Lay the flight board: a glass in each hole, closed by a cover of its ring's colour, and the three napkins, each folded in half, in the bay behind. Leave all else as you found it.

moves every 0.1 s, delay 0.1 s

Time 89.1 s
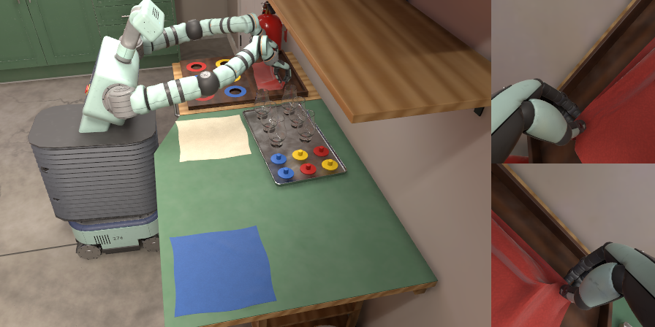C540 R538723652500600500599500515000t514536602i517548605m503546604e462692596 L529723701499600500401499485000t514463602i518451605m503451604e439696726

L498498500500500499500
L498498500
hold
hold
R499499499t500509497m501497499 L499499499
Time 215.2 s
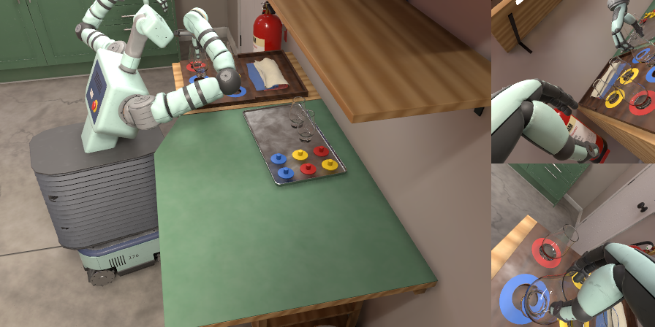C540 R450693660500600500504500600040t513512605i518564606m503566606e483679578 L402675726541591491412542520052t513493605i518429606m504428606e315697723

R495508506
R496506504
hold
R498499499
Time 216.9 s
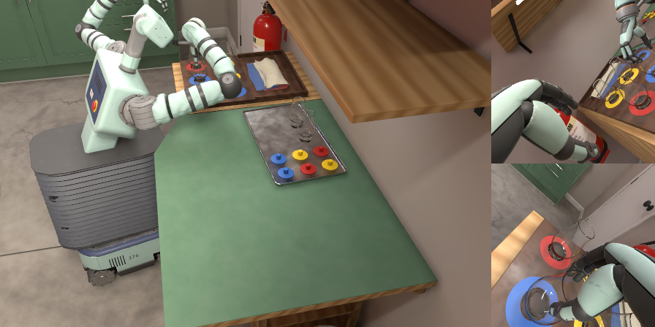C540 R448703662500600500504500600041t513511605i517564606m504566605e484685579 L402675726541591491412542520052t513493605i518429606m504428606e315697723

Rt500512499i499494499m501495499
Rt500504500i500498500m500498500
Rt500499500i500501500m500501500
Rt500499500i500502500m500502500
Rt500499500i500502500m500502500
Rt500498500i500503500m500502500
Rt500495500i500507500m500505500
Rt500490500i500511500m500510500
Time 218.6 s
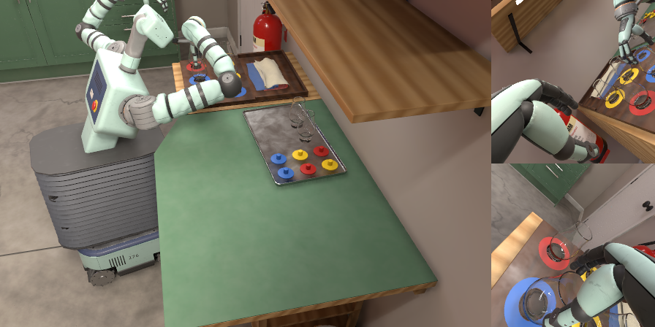C540 R449700662500600500504500600067t513499605i518578606m504579605e483683580 L402675726541591491412542520052t513493605i518429606m504428606e315697723

R508473492
R517474485
R526481478500501500500
R532489473500502500500
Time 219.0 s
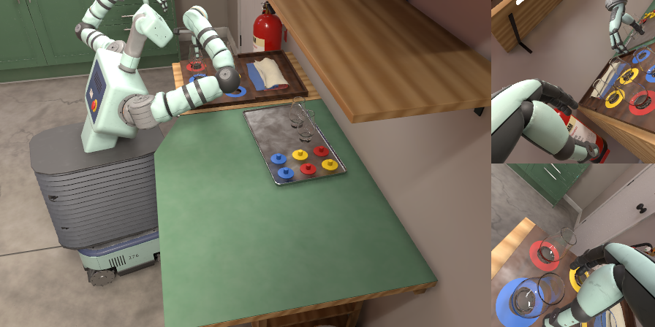C540 R454689658500600500504500600067t513499605i518578606m504579605e483678574 L402675726541591491412542520052t513493605i518429606m504428606e315697723

R535495471500505500500
R536497470500509500500
R536498469500511500500
R536498469500513499500
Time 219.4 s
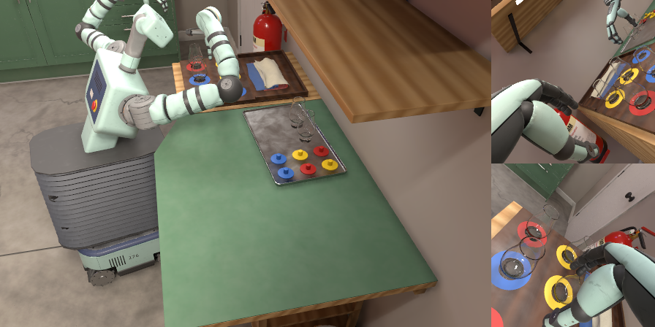C540 R469687645499600501514500599067t513499605i518578606m504579605e485680558 L402675726541591491412542520052t513493605i518429606m504428606e314697723

R536498470499514499500e499504473
R536498470499515500500e498505475
R537499470500515500500
R536498470500515499500
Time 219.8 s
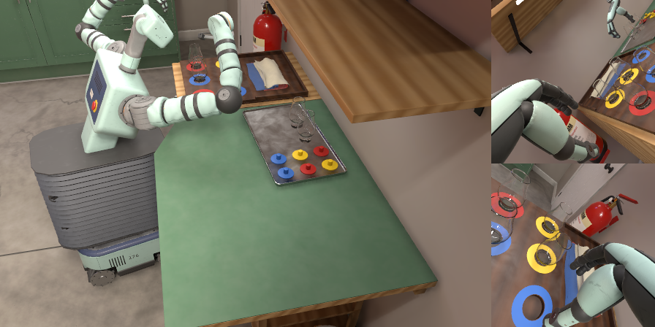C540 R486687632499600500535500594067t513499605i518578606m504579605e483682545 L402675726541591491412542520052t513493605i518429606m504428606e315697723

R536499469500514499500
R536499470500513500500
R536499470499513500500
R536499470499514499500
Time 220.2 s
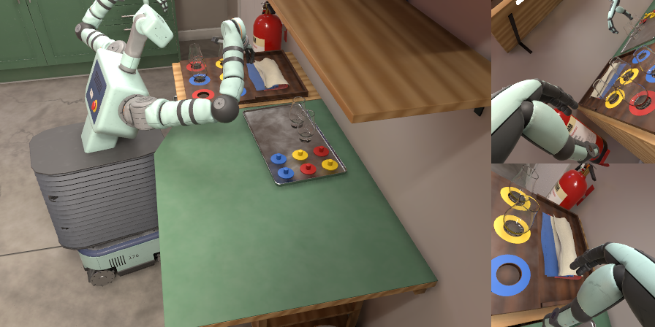C540 R502687618499600501554500584067t513499605i518578606m504579605e480682536 L402675726541591491412542520052t513493605i518429606m504428606e315697723

R536498470500515499500
R536499470500515500500
R535499470500514500500
R536499470500514499500
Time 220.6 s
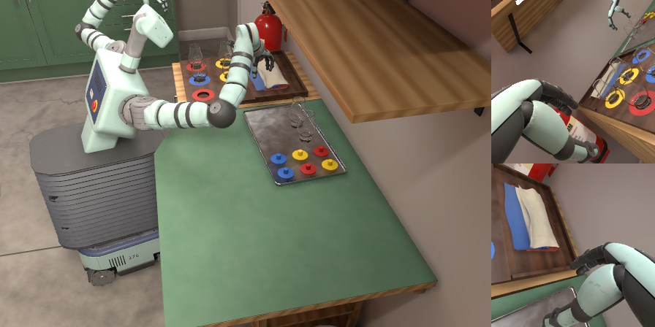C540 R518687605499600500571500570067t513499605i518578606m504579605e478683530 L402675726541591491412542520052t513493605i518429606m504428606e315697723

R536500470499513499500
R535500471499510499500
R534500472500507499500
R532502474500505499500
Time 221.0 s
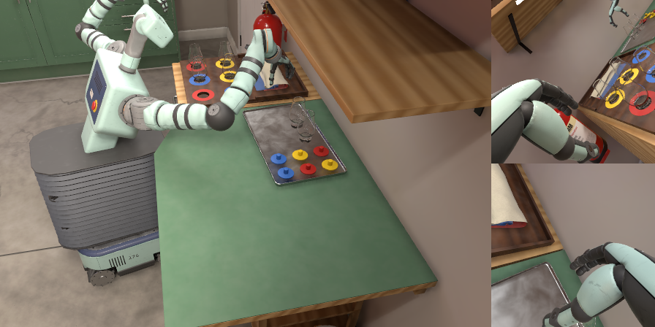C540 R534688592499600500582500557067t513499605i518578606m504579605e478684529 L402675726541591491412542520052t513493605i518429606m504428606e315697723

R527508477
R522515482
R514520489
R507521494
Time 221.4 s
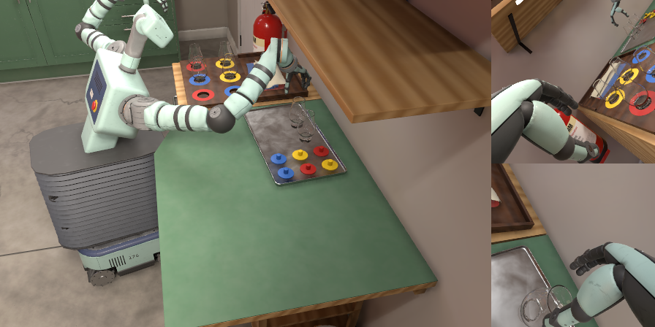C540 R546693583500600500584500554067t513499605i518578606m504579605e478687528 L402675726541591491412542520052t513493605i518429606m504428606e315697723

R502519497
R499517499
R498514499
R499510500
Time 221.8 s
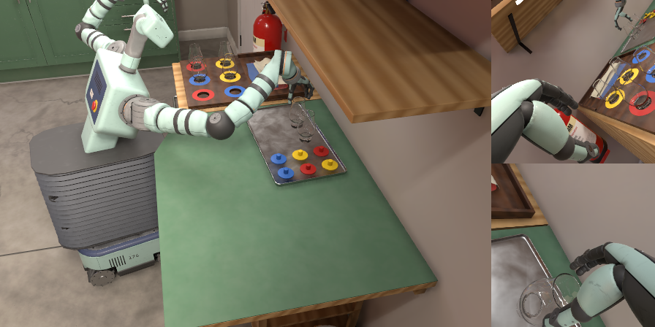C540 R547702582500600500584500554067t513499605i518578606m504579605e477691525 L402675726541591491412542520052t513493605i518429606m504428606e315697723

R499505500
hold
hold
hold
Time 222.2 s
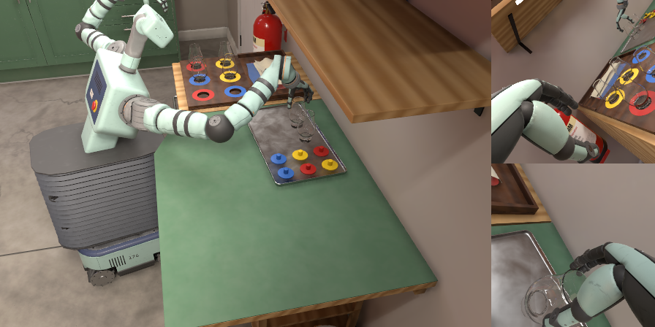C540 R547704582500600500584500554067t513499605i518578606m504579605e477692525 L402675726541591491412542520052t513493605i518429606m504428606e315697723

R499498498t500502500i500498500m500498500
R500498498i500497500m500495500
R500498498t500502500
Rt500502500i500497500m500495500
Ri500497500m500495500
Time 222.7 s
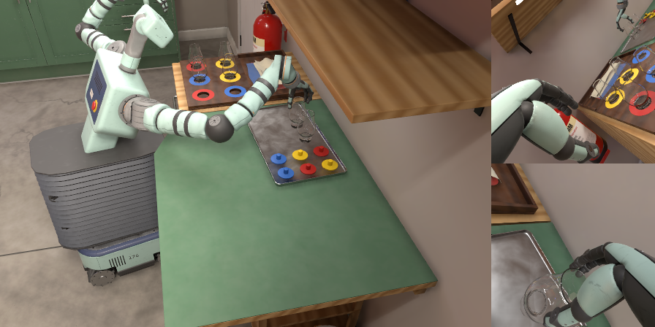C540 R547704581500600500584500554061t513501605i518576606m504574605e477692525 L402675726541591491412542520052t513493605i518429606m504428606e315697723

Rt500502500i500497500m500495500
Ri500497500m500495500
Rt500502500i500497500m500495500
Ri500497500m500495500
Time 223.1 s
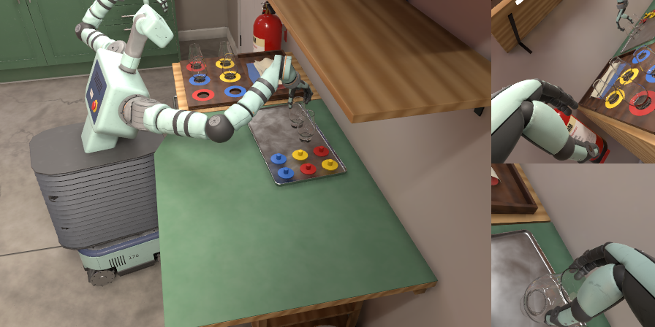C540 R547704581500600500584500554054t513504605i517572606m504568606e477692525 L402675726541591491412542520052t513493605i518429606m504428606e315697723

Ri500497500m500495500
Rt500502500i500497500m500495500
Ri500496500m500494500
Ri500495500m500494500
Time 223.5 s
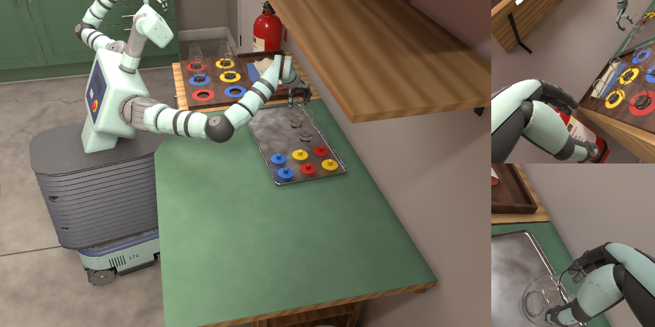C540 R547704581500600500584500554048t513505605i517568606m504563606e477692525 L402675726541591491412542520052t513493605i518429606m504428606e315697723

Rt500497500i500495500m500499500
Ri500494499
Ri500493499m500501499
Rt500497500i500494500
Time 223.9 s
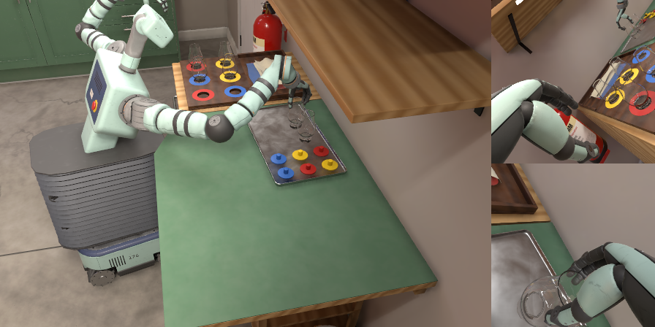C540 R547704581500600500584500554046t513503605i517562605m504561606e477692525 L402675726541591491412542520052t513493605i518429606m504428606e315697723

Rt500497499
Rt500502500i500499500m500498500
Rt500509500i500497498m500496499
Rt500514500i500494498m500495499
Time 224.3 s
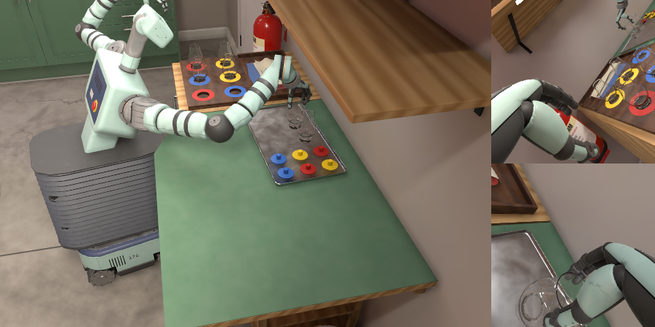C540 R547704581500600500584500554046t513501605i517558605m504560605e477692525 L402675726541591491412542520052t513493605i518429606m504428606e315697723

hold
Rt501513500i500491498m500495499
Ri500490498m500494499
hold
Rt501513500
hold
R499495499
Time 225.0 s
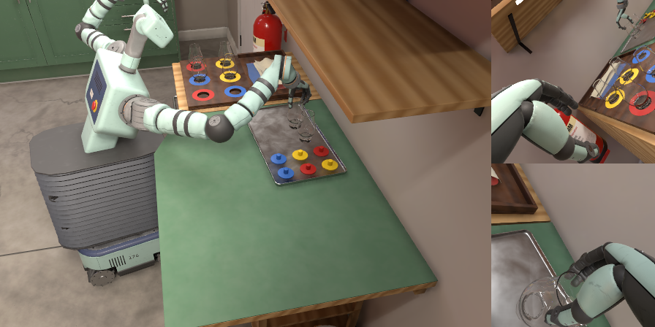C540 R547704581500600500584500554041t513504605i518557605m503557605e477692525 L402675726541591491412542520052t513493605i518429606m504428606e315697723

R499491499
R499486500
R498484500
R498488500
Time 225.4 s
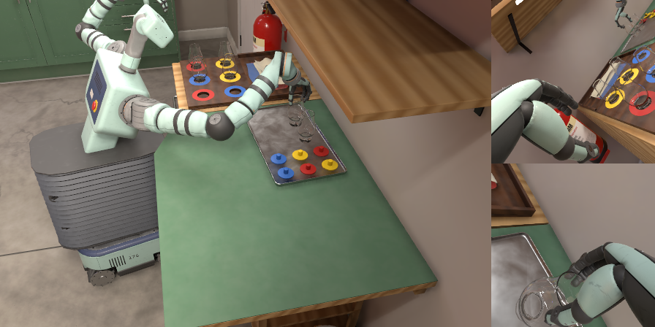C540 R547700581500600500584500554041t513504605i518557605m503557605e478690526 L402675726541591491412542520052t513493605i518429606m504428606e315697723

hold
hold
hold
R499493499
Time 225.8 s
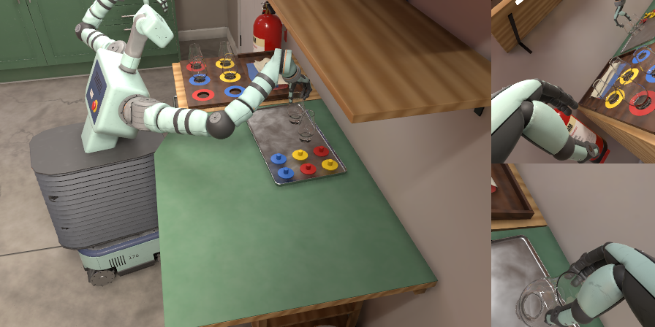C540 R547699581500600500584500554041t513504605i518557605m503557605e478689527 L402675726541591491412542520052t513493605i518429606m504428606e315697723

R498486499
R493483501500499500500
R488483504500498500500
R481485507500496500500
